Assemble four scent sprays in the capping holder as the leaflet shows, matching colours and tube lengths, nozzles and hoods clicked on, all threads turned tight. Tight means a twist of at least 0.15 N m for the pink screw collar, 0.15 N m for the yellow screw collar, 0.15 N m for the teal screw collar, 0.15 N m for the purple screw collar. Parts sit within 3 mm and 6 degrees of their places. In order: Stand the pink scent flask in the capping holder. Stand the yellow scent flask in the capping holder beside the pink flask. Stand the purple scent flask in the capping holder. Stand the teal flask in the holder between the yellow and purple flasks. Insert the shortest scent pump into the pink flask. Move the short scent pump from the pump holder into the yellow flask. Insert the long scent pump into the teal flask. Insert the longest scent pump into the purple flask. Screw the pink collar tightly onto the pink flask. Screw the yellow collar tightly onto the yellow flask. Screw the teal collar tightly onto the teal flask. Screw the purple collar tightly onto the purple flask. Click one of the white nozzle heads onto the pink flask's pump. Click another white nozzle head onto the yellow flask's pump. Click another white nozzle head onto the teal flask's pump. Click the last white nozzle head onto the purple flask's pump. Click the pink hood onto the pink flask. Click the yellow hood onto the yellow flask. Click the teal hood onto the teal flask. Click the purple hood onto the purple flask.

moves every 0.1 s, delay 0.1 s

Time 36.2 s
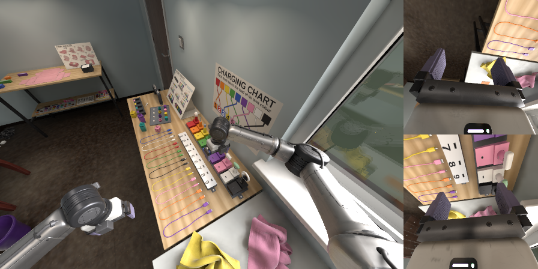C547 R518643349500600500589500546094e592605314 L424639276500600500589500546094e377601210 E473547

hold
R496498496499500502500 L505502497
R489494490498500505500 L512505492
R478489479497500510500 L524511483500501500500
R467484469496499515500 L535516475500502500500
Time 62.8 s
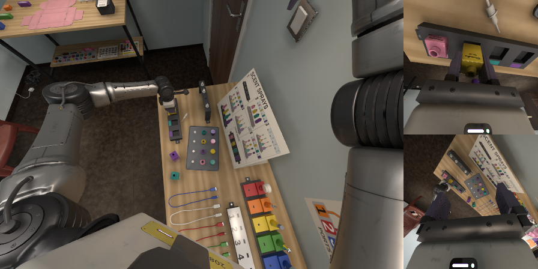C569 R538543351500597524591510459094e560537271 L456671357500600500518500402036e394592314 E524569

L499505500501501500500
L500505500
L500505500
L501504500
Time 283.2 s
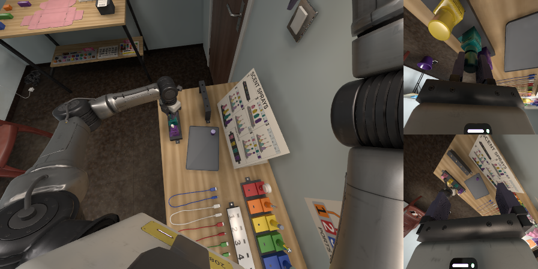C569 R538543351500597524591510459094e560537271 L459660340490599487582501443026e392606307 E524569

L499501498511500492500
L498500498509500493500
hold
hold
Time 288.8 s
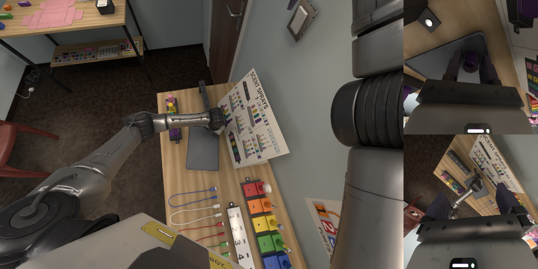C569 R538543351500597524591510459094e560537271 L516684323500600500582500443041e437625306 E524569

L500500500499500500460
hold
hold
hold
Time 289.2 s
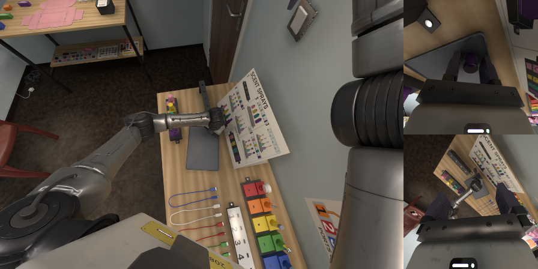C569 R538543351500597524591510459094e560537271 L516684323500600499582500443041e437625306 E524569

hold
hold
hold
hold
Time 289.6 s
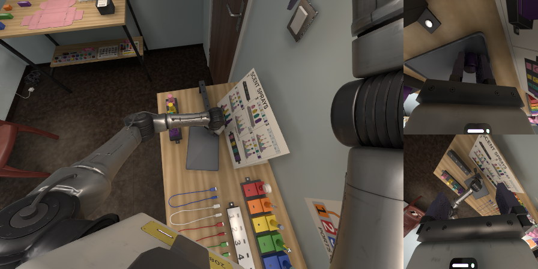C569 R538543351500597524591510459094e560537271 L516684323500600499582500443026e437625306 E524569

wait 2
L499491500
L497481500
L485471500
L471466499
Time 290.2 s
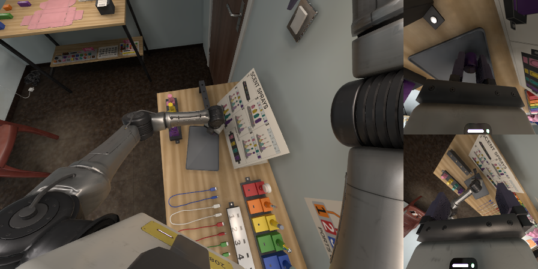C569 R538543351500597524591510459094e560537271 L515679323500600500582500443026e436624307 E524569

L458466499
L454468499
L453470499
L452470498e452479501
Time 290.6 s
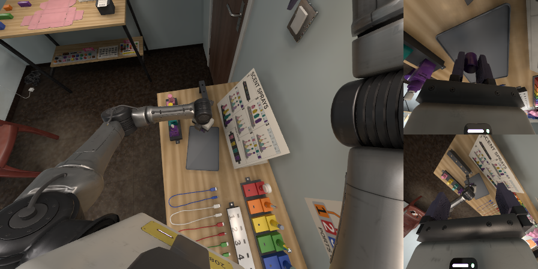C569 R538543351500597524591510459094e560537271 L501667323500600500582500443026e420619310 E524569

L451471498
L451471499
L451471499
L453473498
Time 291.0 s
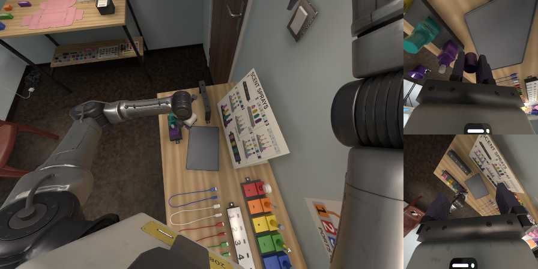C569 R538543351500597524591510459094e560537271 L478653322500600500582500443026e400610309 E524569

L458484499
L467497499
L482507499
L494511499
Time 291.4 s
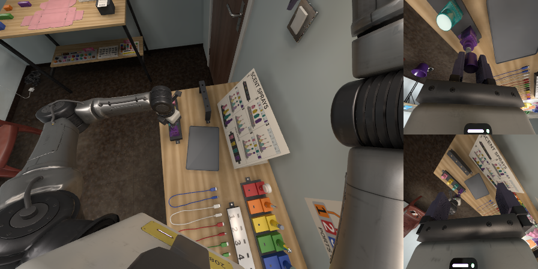C569 R538543351500597524591510459094e560537271 L463648322500600499582500443026e384602304 E524569

L500509500
hold
hold
hold
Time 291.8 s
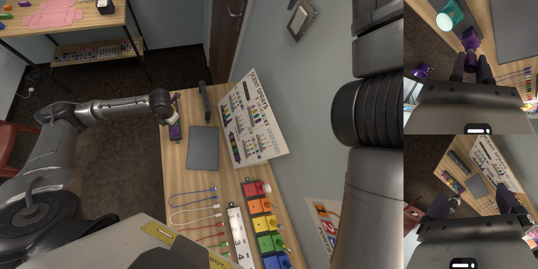C569 R538543351500597524591510459094e560537271 L462651322500600499582500443026e383603303 E524569

hold
L500503501498500502500
L500506501495500504500
L501508501492500505500
L502509501492500506500
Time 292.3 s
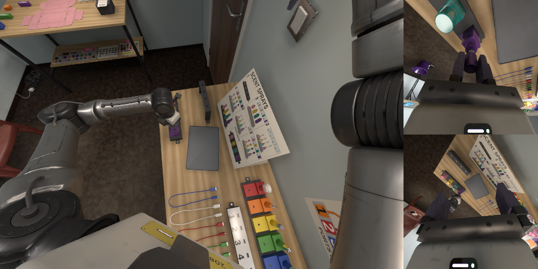C569 R538543351500597524591510459094e560537271 L462652322497600496582500443026e384603304 E524569

L501509501494500505500
L501507501497500503500
L500505501
L500504500
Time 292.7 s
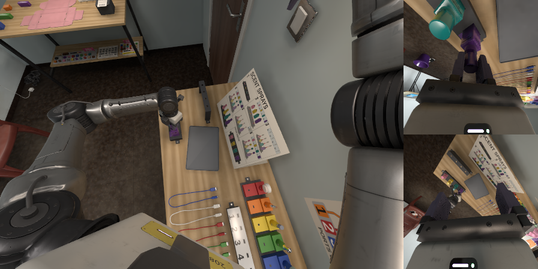C569 R538543351500597524591510459094e560537271 L462656323491599487582500443026e388606305 E524569

hold
L500502500501500499500
L499502499506500495500
L498501498511499492500
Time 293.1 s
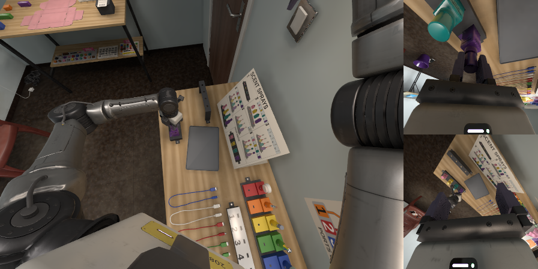C569 R538543351500597524591510459094e560537271 L462657323492599489582500443026e388606305 E524569

L498500498509499494500
hold
hold
hold
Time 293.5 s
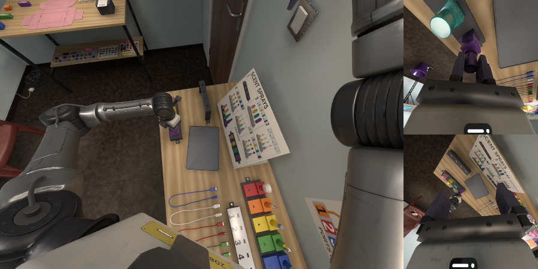C569 R538543351500597524591510459094e560537271 L462657322499600499582500443026e384605302 E524569

L499504499501501499500
L500507499
L500509499501500499500
L500509500
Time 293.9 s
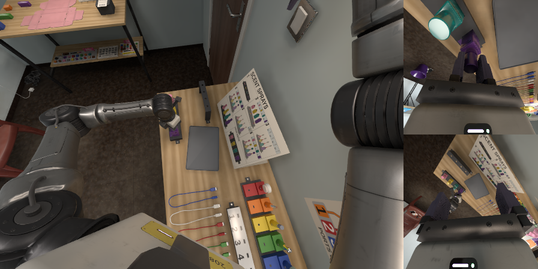C569 R538543351500597524591510459094e560537271 L462658322500600500582500443026e383606302 E524569

L500509499
hold
L499503499
L499498499
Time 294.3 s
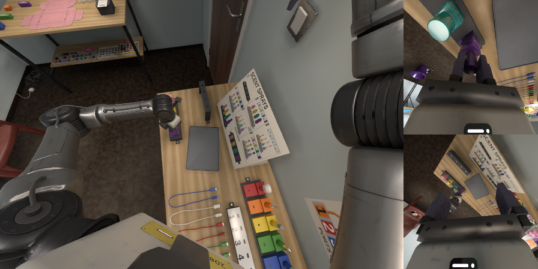C569 R538543351500597524591510459094e560537271 L462659322500600500582500443026e383606302 E524569

L499497499
hold
L500498500
hold
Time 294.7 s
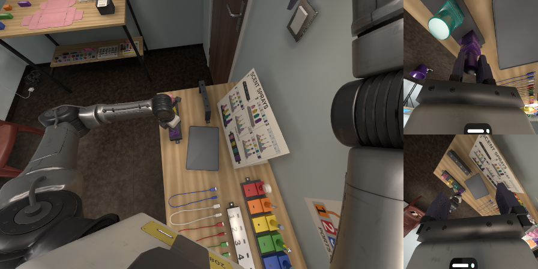C569 R538543351500597524591510459094e560537271 L462658322500600500582500443026e383606302 E524569

hold
hold
L500500500500500500510
hold
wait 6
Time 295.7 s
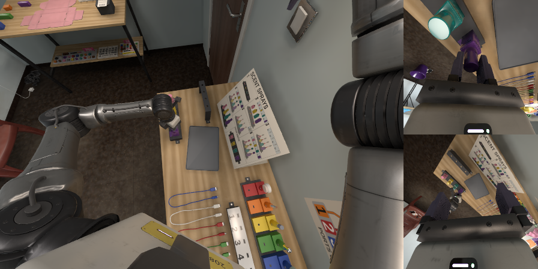C569 R538543351500597524591510459094e560537271 L462658322500600500582500443029e383606302 E524569

hold
hold
hold
hold
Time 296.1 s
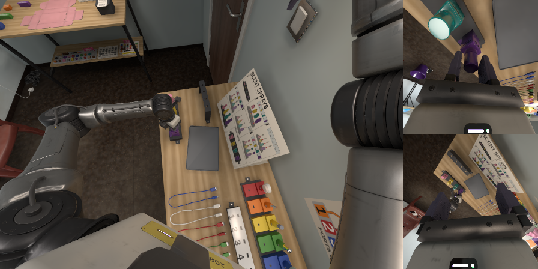C569 R538543351500597524591510459094e560537271 L462658322500600500582500443036e383606302 E524569

hold
L500491500
L499479499500500500534
L495464497
L489456491e487478501
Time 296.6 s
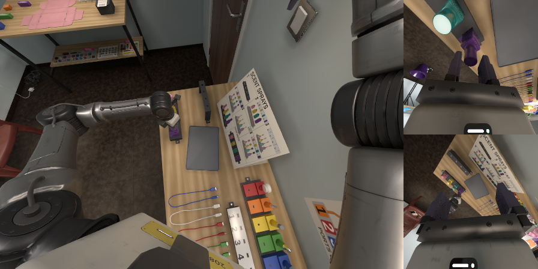C569 R538543351500597524591510459094e560537271 L462653322500600500582500443036e382604302 E524569

L478458481e477472494
L469467473
L465475469
L468480471
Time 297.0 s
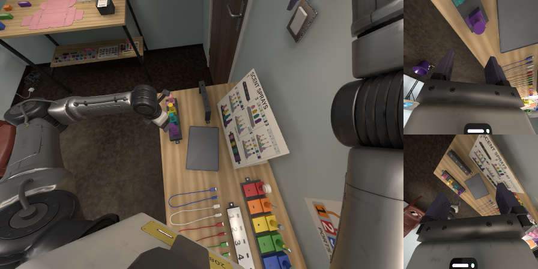C569 R538543351500597524591510459094e560537271 L454638315500600501582500443064e373594300 E524569

L476485479
L485490487
L493496494
hold
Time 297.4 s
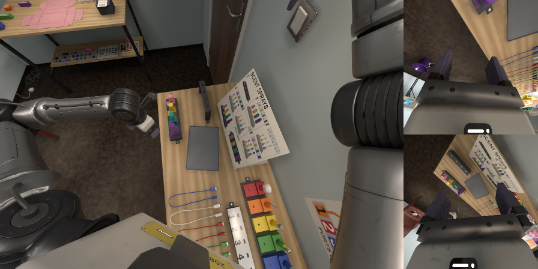C569 R538543351500597524591510459094e561537271 L444631306500600501582500443070e363585292 E524569

hold
hold
hold
hold
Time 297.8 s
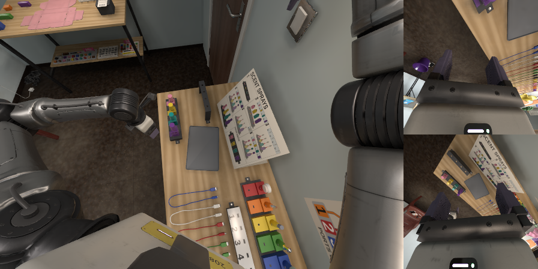C569 R538543351500597524591510459094e560537271 L443631306500600500582500443070e362584292 E524569

hold
hold
hold
hold
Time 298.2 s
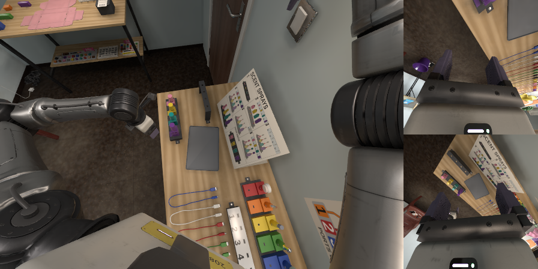C569 R538543351500597524591510459094e560537271 L443631306500600500582500443070e362584292 E524569

done
